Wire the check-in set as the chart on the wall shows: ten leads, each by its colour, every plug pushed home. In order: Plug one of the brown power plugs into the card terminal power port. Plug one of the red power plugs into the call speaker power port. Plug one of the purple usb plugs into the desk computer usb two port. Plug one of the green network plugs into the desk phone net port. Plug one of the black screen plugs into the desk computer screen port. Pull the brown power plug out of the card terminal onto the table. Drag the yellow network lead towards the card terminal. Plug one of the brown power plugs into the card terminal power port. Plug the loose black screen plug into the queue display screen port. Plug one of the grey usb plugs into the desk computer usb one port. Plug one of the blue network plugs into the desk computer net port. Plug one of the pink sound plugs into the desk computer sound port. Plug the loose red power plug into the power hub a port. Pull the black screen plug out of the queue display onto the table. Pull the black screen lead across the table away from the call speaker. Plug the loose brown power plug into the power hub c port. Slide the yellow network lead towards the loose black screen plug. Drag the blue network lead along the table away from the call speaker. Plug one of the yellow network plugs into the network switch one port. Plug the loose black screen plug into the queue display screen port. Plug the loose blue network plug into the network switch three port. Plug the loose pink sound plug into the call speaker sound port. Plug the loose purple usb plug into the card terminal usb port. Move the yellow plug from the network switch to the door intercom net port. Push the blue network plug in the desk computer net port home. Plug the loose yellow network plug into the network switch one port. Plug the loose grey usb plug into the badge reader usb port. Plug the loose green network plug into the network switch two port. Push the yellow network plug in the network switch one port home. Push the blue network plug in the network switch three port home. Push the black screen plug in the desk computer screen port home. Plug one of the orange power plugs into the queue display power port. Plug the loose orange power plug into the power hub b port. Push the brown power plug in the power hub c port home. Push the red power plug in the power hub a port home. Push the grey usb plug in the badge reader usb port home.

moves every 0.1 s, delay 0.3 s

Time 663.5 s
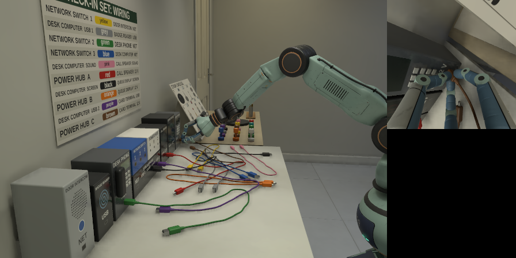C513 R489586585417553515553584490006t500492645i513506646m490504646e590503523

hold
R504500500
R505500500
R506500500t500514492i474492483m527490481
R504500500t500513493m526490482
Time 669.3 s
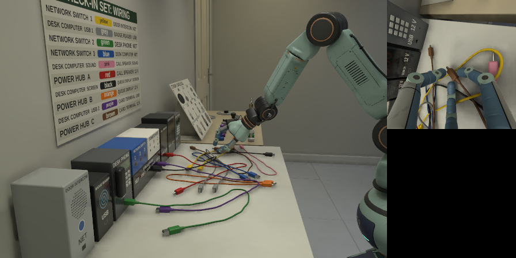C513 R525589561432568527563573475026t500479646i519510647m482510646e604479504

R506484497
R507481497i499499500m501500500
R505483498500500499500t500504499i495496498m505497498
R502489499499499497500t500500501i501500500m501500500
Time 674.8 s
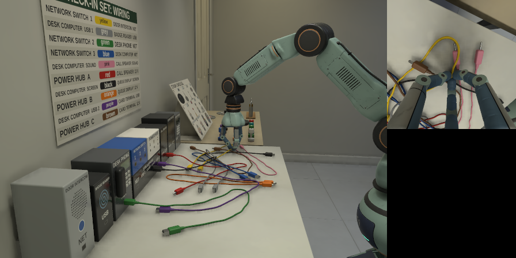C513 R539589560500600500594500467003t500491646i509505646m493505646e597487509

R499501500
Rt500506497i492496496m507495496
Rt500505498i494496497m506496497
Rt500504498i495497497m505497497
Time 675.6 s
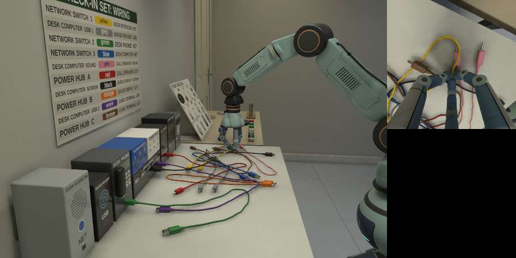C513 R539590560500600500594500467003t500491646i509506646m493505646e597487509

R500492500t500502499m501498499
R500492499i498499499m501499499
hold
Rt500502499i499499499
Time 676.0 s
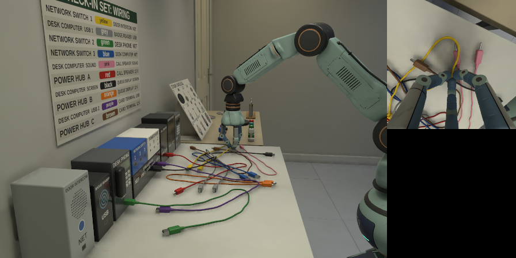C513 R539586561500600500594500467005t500490647i510506646m492505646e597486509

R500500501
hold
Ri499499500
hold
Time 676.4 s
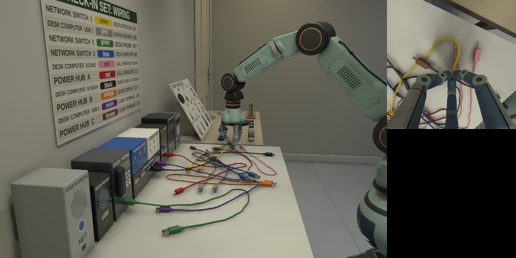C513 R539585560500600500594500467005t500490647i510506646m492506646e598485508

R497499500m501499500
R493499501500498500500
R487499503499496500500
R482499504499495499500t500502499
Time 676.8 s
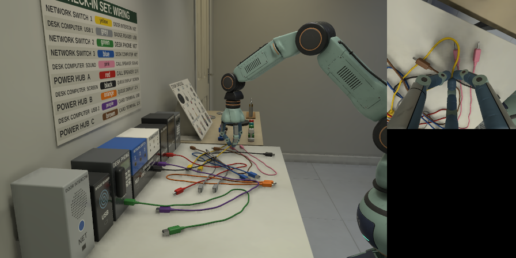C513 R538585561500600500594500467005t500490647i510506647m492506646e597486508

R477498504500494500500
R473498505500492500500
R472499505500491500500
R472501506500492500500
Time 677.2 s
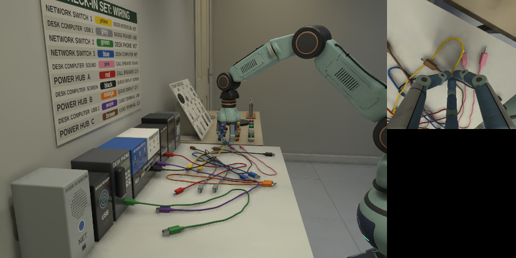C513 R532585562501600500596499473005t500490647i510506647m492506647e593491511

R474501505500492501500
R478502504500492501500
R483503503500492501500
R486504503500492500500
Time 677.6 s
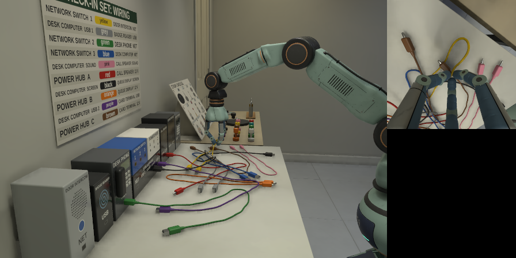C513 R520584564501600500599499485005t500490647i510506647m492506647e586500515

R490505502500492500500
R493507501500493501500
R496507501500496501500
R497508501
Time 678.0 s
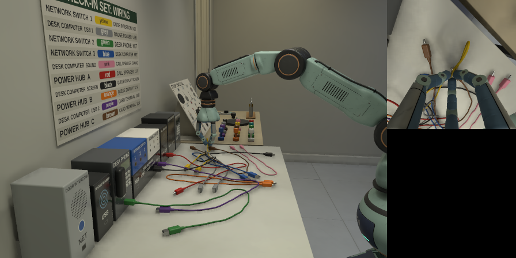C513 R513586566501600500600499497006t500490647i510506647m492506647e582507517

R498509500
R499507500
R500504500t500501499i500500499m500499499
Rt500496500i503502500m496501500
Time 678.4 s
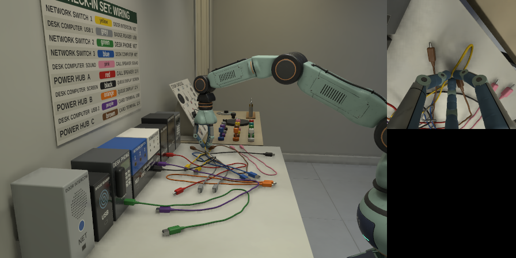C513 R511589566500600500600500502006t500490647i510506647m492506647e581510517

Rt500492500i506504500m492503500
Rt500491500i507504501m491503500
Rm493503500
hold
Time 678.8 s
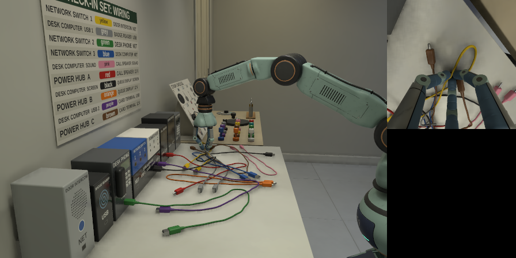C513 R511590566500600500600500502009t500487647i511507646m491507647e581510517

Rm499501500
hold
hold
hold
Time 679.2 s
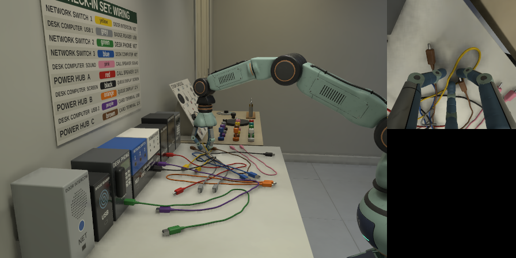C513 R511590566500600500600500502024t500480647i517510647m483510647e581510517

hold
R500498500
R500493500
R500486500
R500481500
R500477500
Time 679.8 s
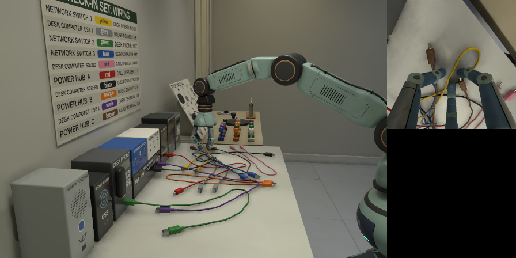C513 R511588566500600500600500502025t500480647i517510647m483510647e581509517

R500479500
R500485500
R500492500
hold
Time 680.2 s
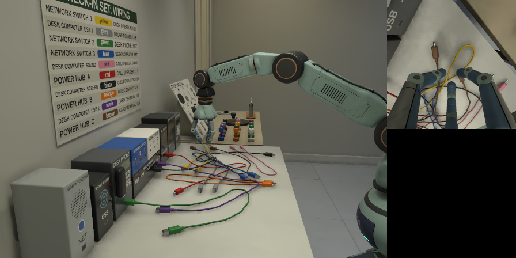C513 R511580566500600500600500502025t500480647i517510647m483510647e582507517

hold
hold
R502497500497498504500t500499500i501501500m499501500
R505493500492497508500
R508493500488497513500
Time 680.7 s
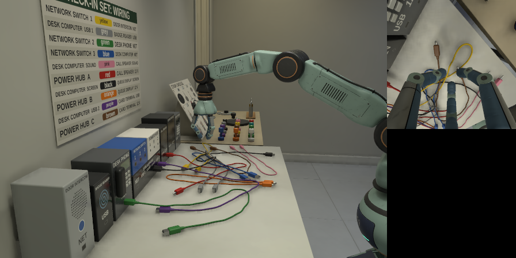C513 R511578566500600500600500502025t500480647i517510647m483510647e582507517

R509496499486497518500
R512497498486499523500
R514498497486502526500
R515499497488506526500
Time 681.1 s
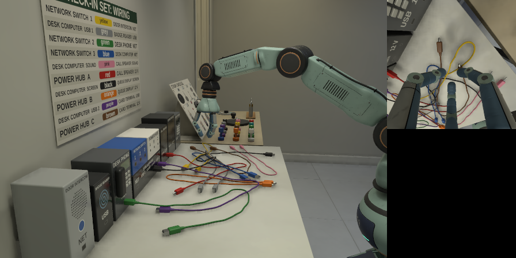C513 R513576565485598487599515506027t500479647i518511647m482511647e589500519

R516500497492509526500
R516501496496513524500
R515502495499515520500
R515503494503516516500
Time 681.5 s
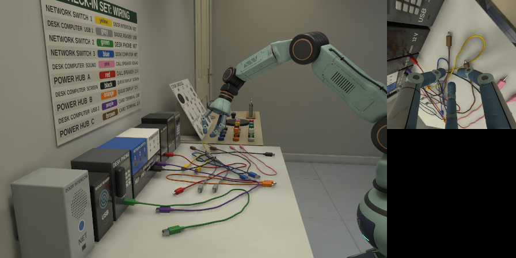C513 R518575564450582472586551495027t500479647i518511647m482511647e601489518

R514504495507517513500
R513504494509517509500
R512505494510516505500
R510505495510514502500
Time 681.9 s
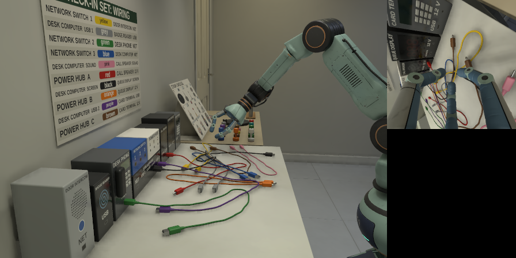C513 R524575562423563488564574479027t500479647i518511647m482511647e608480511

R508505496509512499500
R506505497508510497500
R504505498507508497500
R501506499505506498500
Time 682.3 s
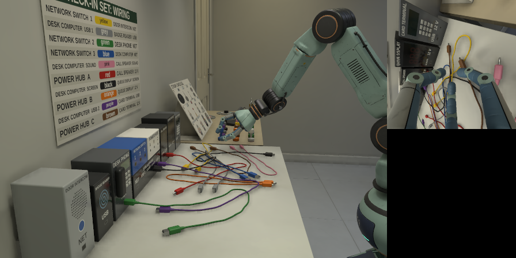C513 R529577560420558515554581477027t500479647i518511647m482511647e611475503

R500506500503504498500
R500504500
hold
hold
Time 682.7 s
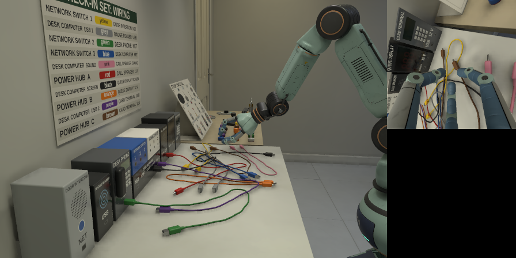C513 R530580560424559529555581479027t500479647i518511647m482511647e610474500

hold
R491505503
R484511505500501500500
R483514506
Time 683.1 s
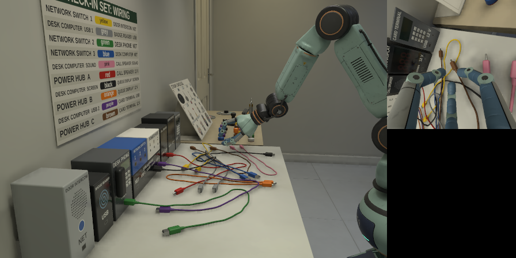C513 R530580560425559529555581479027t500479647i518511647m482511647e610474500

R485511505500502500500
R488510504
R491508503
R493505503
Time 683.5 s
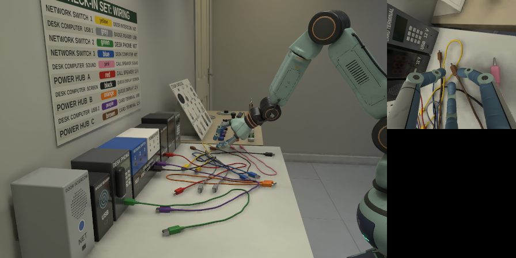C513 R523585562425559531555581478027t500479647i518511647m482511647e605479504

R496503502t500505500i495497500m504497500
R498503501
R499503500t500505500i495496499m504497500
R500504500t500505500i494496499m505497500
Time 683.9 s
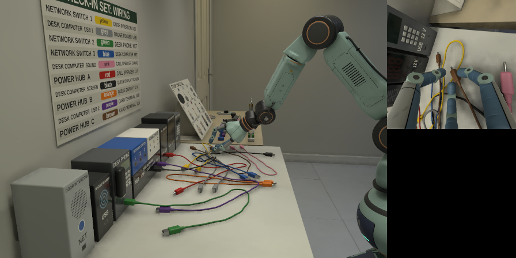C513 R520588563426559531555581477025t500480647i517510647m482511647e602481506

R500505500t500505500m505497500
R500504500t500505500i499500500m501500500
R500504500t500505500m500501499
R500504500t500501499i496500498m504499498
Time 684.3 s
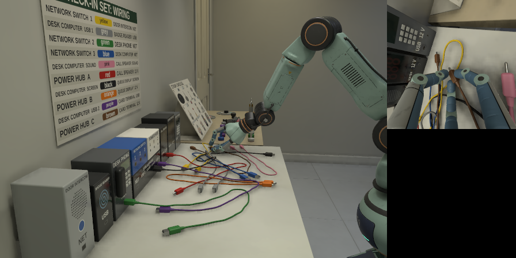C513 R520590564426559531554581477013t500487647i513506647m486507647e601482506

Rt500505497i490496496m511496496
Rt500510494i484493492m517494492
Rt500514493i482492490m519493490
Rt500513493
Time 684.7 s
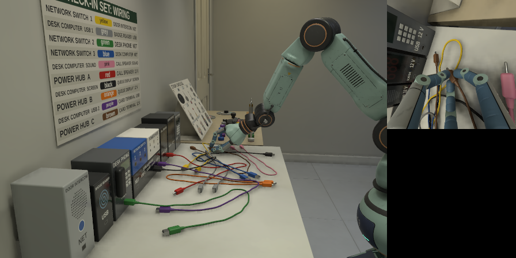C513 R520590563425559531554581477010t500488647i512505646m487505647e600483507

hold
Rt500510495i482494490
hold
hold
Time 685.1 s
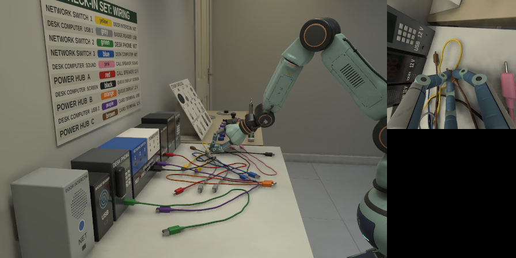C513 R520590563425559531554581477007t500491645i511503646m488504646e600483507

R500499500
R499495500
R498487503
R497480506t500508496i481494489m519493490
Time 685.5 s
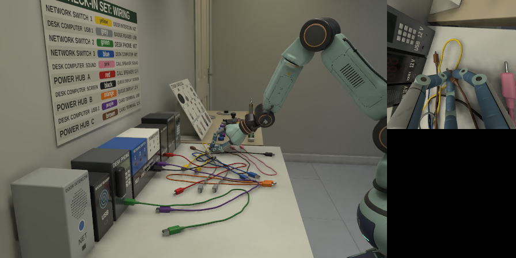C513 R520590563425559531554581477006t500492645i512504646m488505646e601483507

R495478512500498501500
R492481519501495501500
R483489527501492502500
R475497533500490503500t500507496m520493489
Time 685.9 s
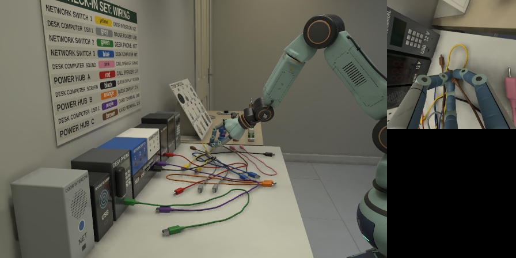C513 R519583566425558530554581478006t500493645i511504647m488505647e603480505

R470505530500491503500
R468509524501492503500
R469510516501493503500
R473509510501496502500t500506497i480495489m520494489
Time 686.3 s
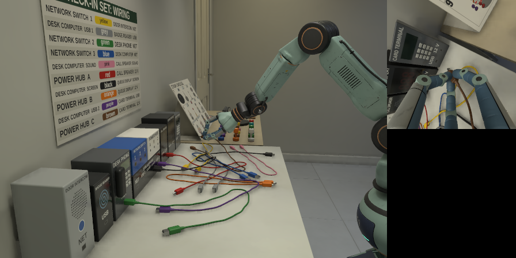C513 R509581579420556521554583486006t500493645i512504647m488505647e599488515

R477506506501498501500
R482503503
R490501502
hold
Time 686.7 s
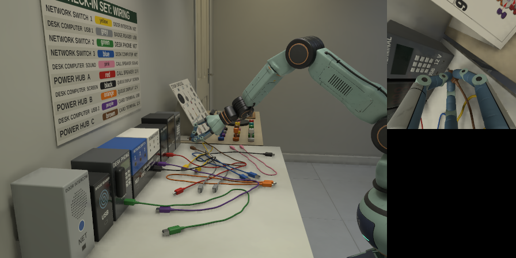C513 R497585584417554515553584491006t500493645i511505647m488506647e593498522

hold
hold
R498499501500499500500t500505497
R496499503500497500500i479496488
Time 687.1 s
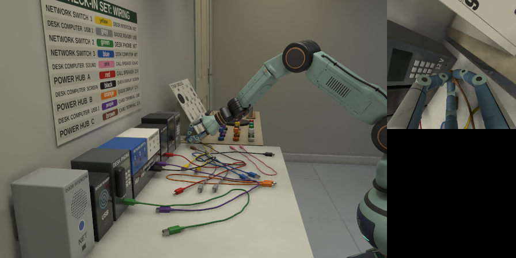C513 R494585584417554515553584491006t500493645i511505647m488506647e592499522

R495499503
R495500502500498500500
R495501500
R496503499
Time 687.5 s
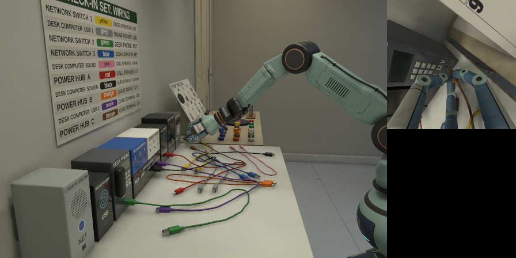C513 R493584585417554513553584492006t500493644i511505647m488506647e592501523

R496502499t500504498
R496502499m521495488
hold
R498501500
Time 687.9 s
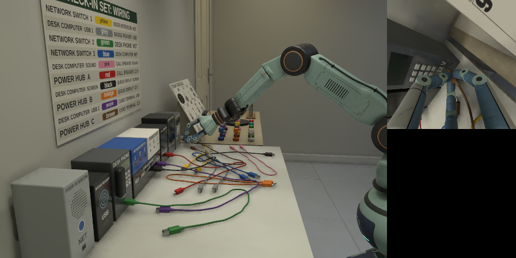C513 R491585585417554512554584493006t500493644i511505647m488506647e591502524

R497500500
Rt500503499i478495488
R498500500
Rt500502499
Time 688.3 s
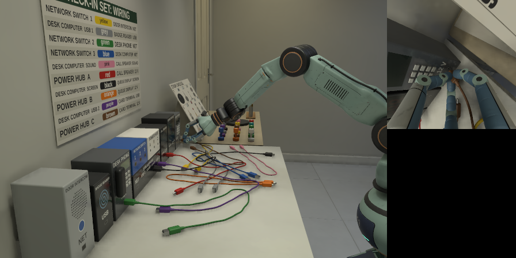C513 R490586585417554512554584493006t500494644i511505647m488506647e590503524

hold
Ri478495487
Rt500505498i474493483m526492484
R498499501t500509495i469489477m531488478
R497499501t500510494i468489476m532488477
R496500500i469490477
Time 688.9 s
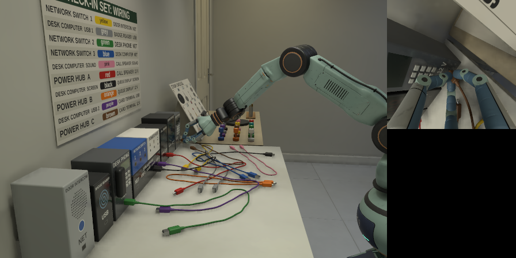C513 R490586585417554512554584493006t500494644i511505646m488506647e590503524

R496500500t500508495i469490478m530489478
R494500501
R492500501t500507496i469490478
R491500501m531489479
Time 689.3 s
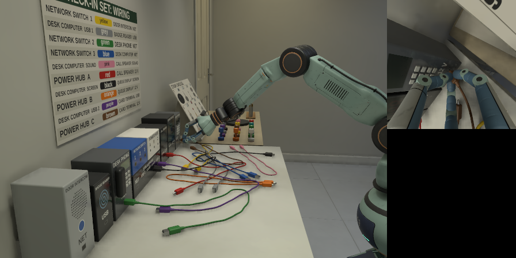C513 R489585585417554512554584493004t500495643i511506646m488506647e590503524

R491501501
R490501501t500506497
R490501501
Rt500513492i474485481m527485481
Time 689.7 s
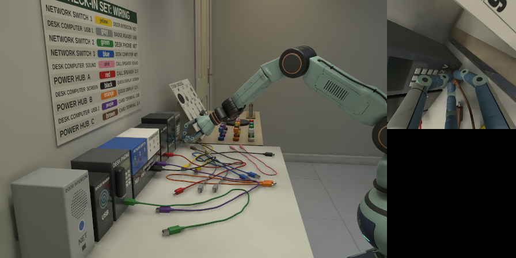C513 R488585585417554512554584493004t500496643i511506646m488507646e589504524

hold
R496501499t500512492
R500502499
R500502499i473487480
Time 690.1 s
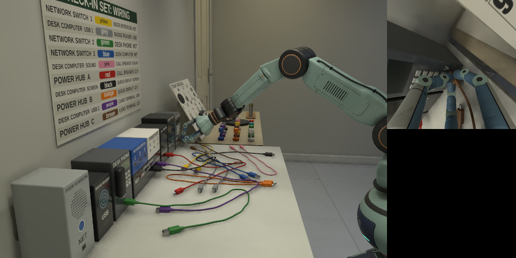C513 R487585586417554512554584493003t500498642i511505646m488505646e589505524

Rm527488481
R499501499
hold
Rt500509494i478491486m521491487
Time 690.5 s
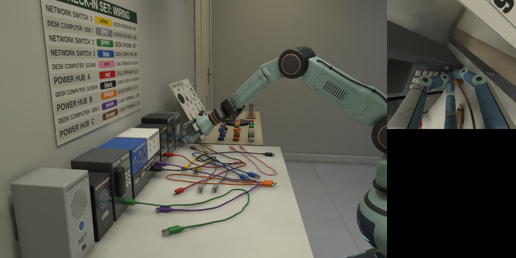C513 R487585586417554512553584493003t500497642i511504646m488504646e589505524

Rt500503498i492497496m508497496
R500501499t500499500i501500500m499500500
Rt500497500i502501500m497502500
Rt500496500i503502500m496503500
Rt500482502i510508500m489508500
Rt500478503i511510499m492507500
Rt500485503i507507500
Rt500490503i502502500m499502500
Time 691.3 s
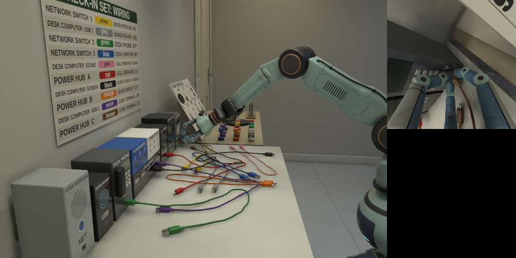C513 R487585585417554512553584493012t500492643i515506646m485506646e589504524

Rt500491504
Rt500489504i499499500
Rt500488504
R499499500t500487505
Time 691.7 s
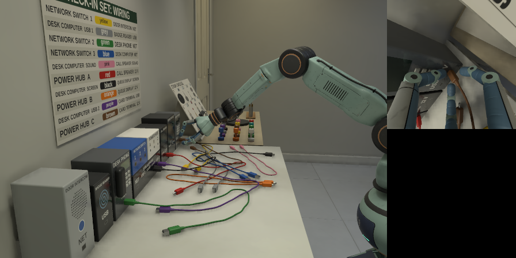C513 R488586585417554512554584493032t500480644i523513646m478512646e589504524

R501498500t500486505
R503497499t500486505
R506496499t500487504
R509494499t500489503
R511490498
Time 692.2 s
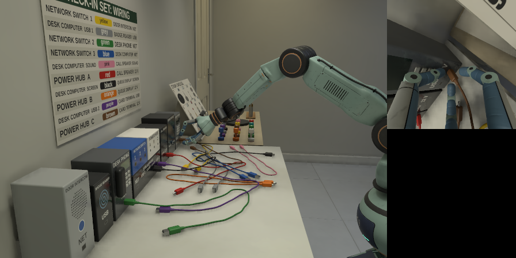C513 R489585585417554512553584493036t500473647i522513646m478512646e590503524

R514487497t500501500
R515487495502496499500t500508498
R513487492505491498500t500509498
R510489489509485498500
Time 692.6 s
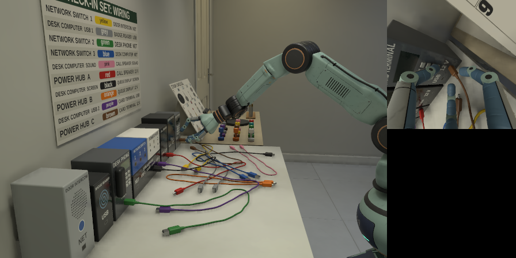C513 R494581584417554512553584493041t500465649i522513646m478512646e593498522

R508493486512480497500t500503499
R508494484514477496500
R509495482514475496500
R511497481513474497500
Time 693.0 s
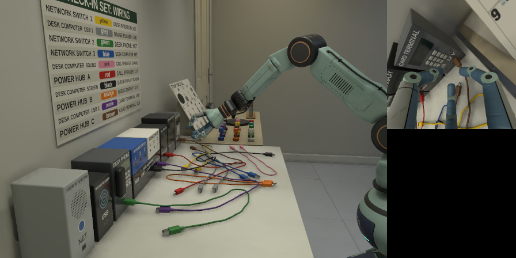C513 R499577579417556502555582515036t500474647i522513646m478512646e596494521

R512498481513473497500
R513499481513473496500
R514500481513473496500
R515500482512472496500
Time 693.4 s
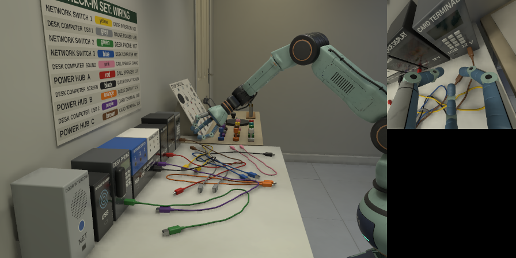C513 R504575569424563481544570556035t500475647i522513646m478512646e598493521

R517501483511472495500
R519502484510472495500
R520503484510471495500
R520503485509472494500
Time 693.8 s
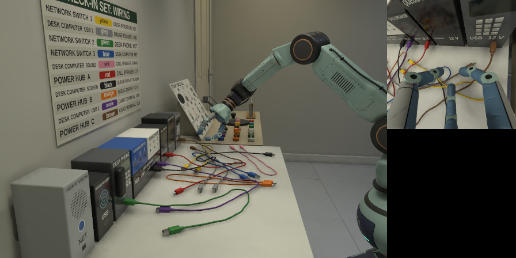C513 R511576562438571468523557579035t500475647i522513646m478512646e598493521

R522503486508471493500
R523503488507471493500
R524503488506471493500
R524503489505472492500
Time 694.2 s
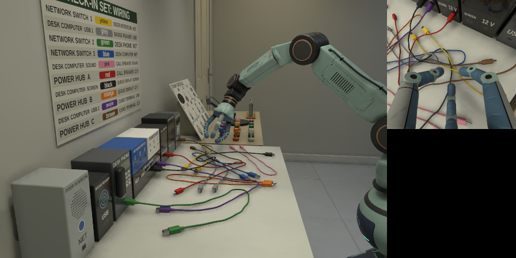C513 R521577555461581456491544590035t500475647i522513646m478512646e597493521

R526503491505471491500
R526503493503471490500
R527501493502471488500
R527500495501472487500
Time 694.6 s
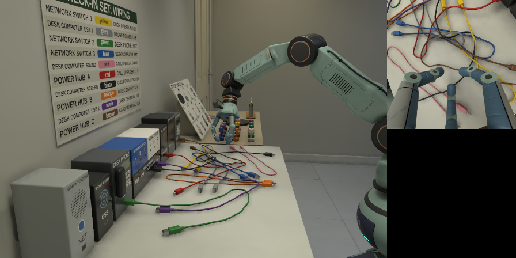C513 R533579550490588453458539582035t500475647i522513646m478512646e595495520

R527500496500473487500
R527499498498474486500
R526498498497475484500
R522498500497478484500
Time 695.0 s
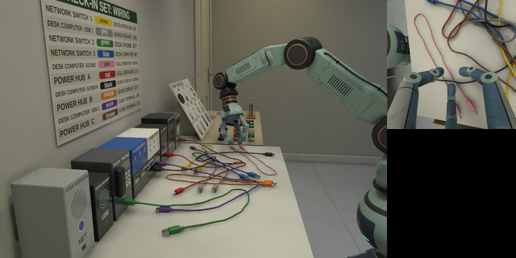C513 R546579548525588458435547560035t500475647i522513646m478512646e591497518

R519498500497481485500
R515499501497485487500
R513500500497488489500
R512504499497491491500
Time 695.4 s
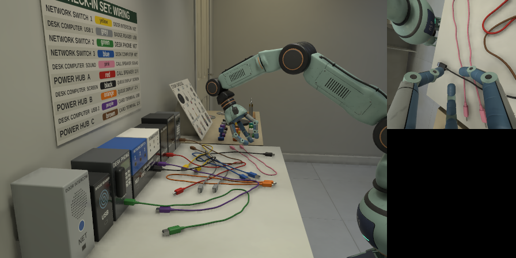C513 R557578548556577468432564535035t500475647i522513646m478512646e586502517

R510507498498495495500
R506505498
R502502499500500499500
hold
